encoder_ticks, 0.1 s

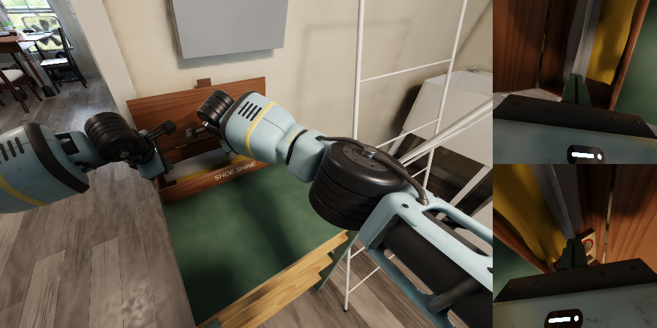R joints 118 -10 -83 35 -126 72 -63, 753 10 76, 54 -9 -83, 79 38 48, 2. L joints 112 41 -78 96 -120 68 -13, 665 187 77, 56 -15 -82, -79 -38 -47, 3. Torso joints 332. Base. Head -4 40. Camera 223 -6 442, 76 -6 -64, -8 -100 0
3396,1937,1105,2446,613,2867,1336,2,3320,2512,1156,3138,677,2826,1904,3,332,0,0,2048,1999,2505

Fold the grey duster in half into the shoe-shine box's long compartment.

3384,1925,1104,2420,639,2911,1298,5,3299,2511,1162,3135,731,2835,1903,5,332,0,0,2048,1999,2505
